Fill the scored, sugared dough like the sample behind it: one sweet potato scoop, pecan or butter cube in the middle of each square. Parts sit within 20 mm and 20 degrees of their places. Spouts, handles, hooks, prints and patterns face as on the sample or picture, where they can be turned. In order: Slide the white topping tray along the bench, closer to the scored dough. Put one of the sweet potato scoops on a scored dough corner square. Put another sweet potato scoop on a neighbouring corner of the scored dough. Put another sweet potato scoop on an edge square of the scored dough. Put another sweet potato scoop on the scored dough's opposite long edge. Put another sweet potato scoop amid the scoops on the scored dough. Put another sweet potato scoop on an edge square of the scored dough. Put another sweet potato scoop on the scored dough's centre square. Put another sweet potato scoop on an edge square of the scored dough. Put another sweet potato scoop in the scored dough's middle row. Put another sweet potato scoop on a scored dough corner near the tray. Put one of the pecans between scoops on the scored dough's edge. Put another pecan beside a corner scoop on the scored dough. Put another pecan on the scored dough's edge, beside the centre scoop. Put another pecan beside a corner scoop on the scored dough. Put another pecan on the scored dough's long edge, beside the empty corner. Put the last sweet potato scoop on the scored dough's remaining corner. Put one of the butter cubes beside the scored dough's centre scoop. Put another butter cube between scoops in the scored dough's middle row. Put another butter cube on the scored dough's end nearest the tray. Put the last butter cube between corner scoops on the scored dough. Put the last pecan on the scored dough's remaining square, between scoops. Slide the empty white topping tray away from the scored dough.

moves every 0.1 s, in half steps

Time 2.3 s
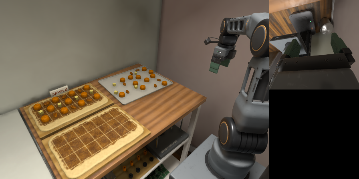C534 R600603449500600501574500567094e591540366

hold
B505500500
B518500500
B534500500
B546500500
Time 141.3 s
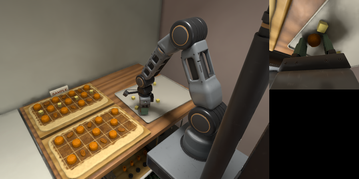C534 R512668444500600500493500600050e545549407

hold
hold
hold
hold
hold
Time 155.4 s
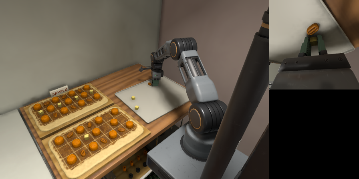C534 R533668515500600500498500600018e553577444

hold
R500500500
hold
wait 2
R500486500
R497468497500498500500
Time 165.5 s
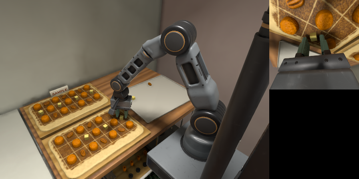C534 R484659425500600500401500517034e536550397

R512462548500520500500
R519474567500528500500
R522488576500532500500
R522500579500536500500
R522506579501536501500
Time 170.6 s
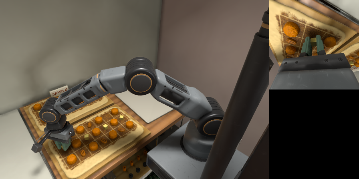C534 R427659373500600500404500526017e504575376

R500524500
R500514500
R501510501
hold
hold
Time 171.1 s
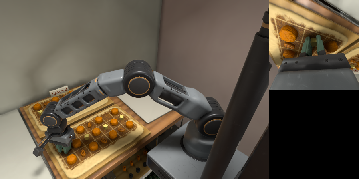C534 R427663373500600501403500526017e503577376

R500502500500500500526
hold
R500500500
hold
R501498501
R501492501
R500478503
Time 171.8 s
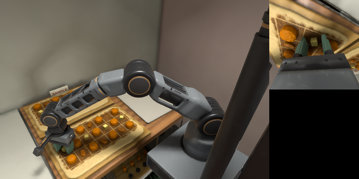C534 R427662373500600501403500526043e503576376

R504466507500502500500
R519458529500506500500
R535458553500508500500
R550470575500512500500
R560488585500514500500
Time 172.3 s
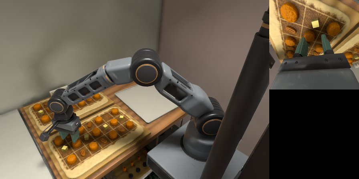C534 R434653383500600500405500532043e510567381

R563498590500514500500
R563500590499514499500
R562502592499514499500
R562502592500514500500
R562502589501516499500
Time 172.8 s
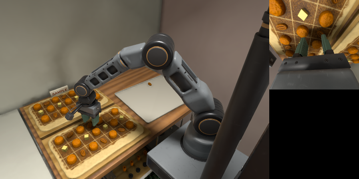C534 R451653407500600500410500544043e520558391

R562502589501516499500
R563502590500514500500
R563500590500514500500
R563502590501514499500
R560502590501514499500
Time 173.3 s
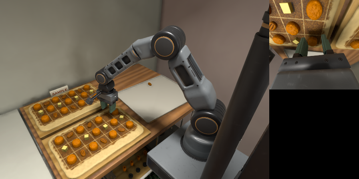C534 R468654432500600500417500556043e528555400

R560502590500514500500
R563502590500516500500
R563502590501516499500
R560502590501514499500
R560504590500514500500
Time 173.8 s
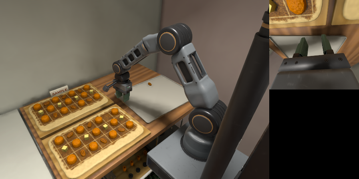C534 R484654456500600500425500567043e535555411

R562504592500514500500
R563502590501514499500
R562502589501514499500
R560502590503516500500
R562504592500516500500
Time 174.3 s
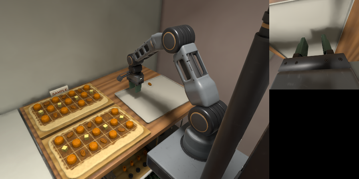C534 R501655481500600500435500576043e541559422

R562502592500514500500
R562502589501514499500
R562504589501514499500
R560506588500514500500
R554512579500514500500
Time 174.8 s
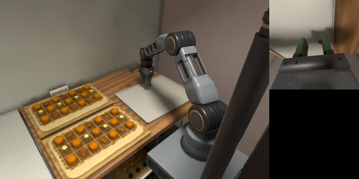C534 R517656505500600499446501584043e547569435

R544518564503512500500
R528526543
R515526525500504500500
R504516510500502500500
R501506501
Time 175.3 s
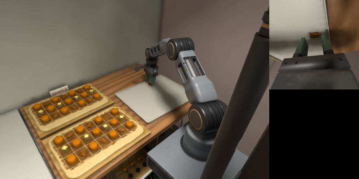C534 R525661515500600500452500587043e549577442

hold
hold
R499510501
R496522502
R496530502
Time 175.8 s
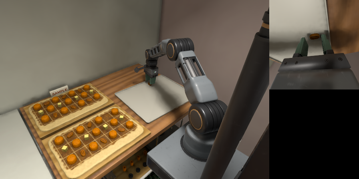C534 R524664515500600500451500587043e549578443

R497528500
R500522500
R500512500
R500506500
hold
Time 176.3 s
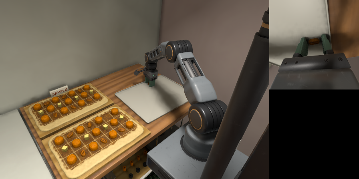C534 R524668516500600500451500587043e548581444

hold
hold
R500500500500498500487
hold
R500500500500500500500
hold
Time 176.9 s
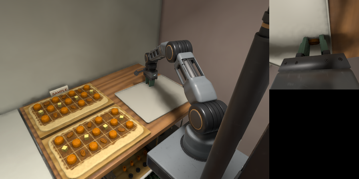C534 R524669516500600500451500587031e548581444

hold
hold
R500492500
R500478500
R494464492
R484452476
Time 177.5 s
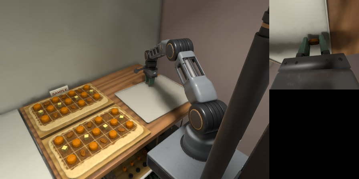C534 R523663514500600500451500587031e548578443

R468454453500498500500
R453466430
R444480416500496500500
R440488412
R438492411499496499500
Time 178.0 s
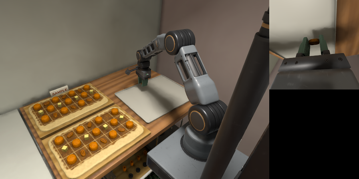C534 R510656494500600501449499586031e544565431

R438494411
R440494410500496500500
R440492410
R438492411499496501500
R440494412
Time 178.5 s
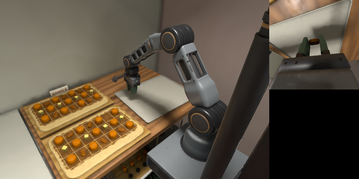C534 R493655470500600500446500584031e538558418

R441494411500496500500
R440494410500496500500
R438494411
R440494412499496501500
R440494412
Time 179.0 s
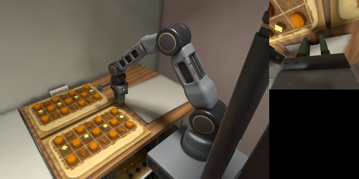C534 R477653446500600501443499582031e533554407

R438496411500496500500
R441504417
R449518423497498500500
R462530444497498500500
R479538469
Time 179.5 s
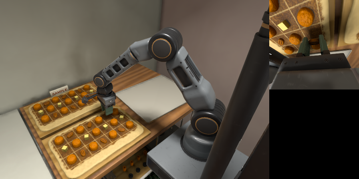C534 R464657427501600500441500581031e526556399

R493536487
R500528497
R500520500
R500512500
R500506500
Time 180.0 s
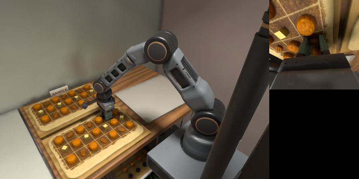C534 R463663426500600500441500581031e522559400

hold
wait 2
R499500501500500500508
R499498501
hold
R500496500
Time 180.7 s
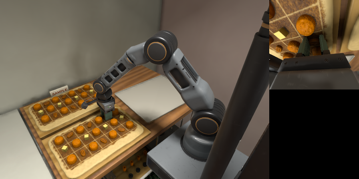C534 R463663426500600500441500581036e522559400

hold
R500494500
R503482500
R509466503
R530456509
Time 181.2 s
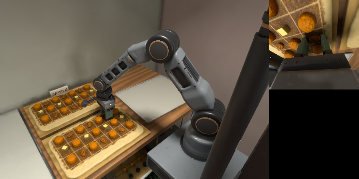C534 R464659426500600500441500581039e524557399

R557458516
R584472522500498500500
R597488526
R603498529
R603502529
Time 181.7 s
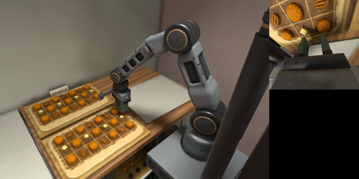C534 R485653432500600500441500581039e539548398

R604504527
R604504527500498500500
R604504530
R604504530
R603504529
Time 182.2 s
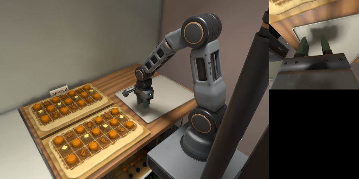C534 R513654440499600500440500580039e553544397

R604504527
R603504529500498497500
R604504530
R604506530
R601508527
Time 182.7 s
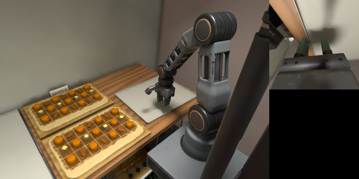C534 R541656447500600500439500580039e562542397

R587514525
R571520521500498500500
R550526514
R527526509
R510516504
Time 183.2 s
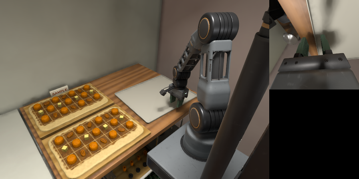C534 R557661452499600500439500579039e566543402

hold
hold
R500500500
R500502500
R499512501
R499522501
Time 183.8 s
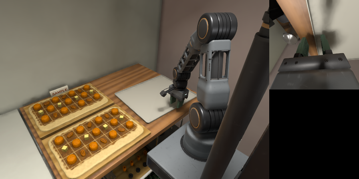C534 R558663452500600500439500579039e566544404

R497528503
R500526500
R500520500
R500512500
R500506500
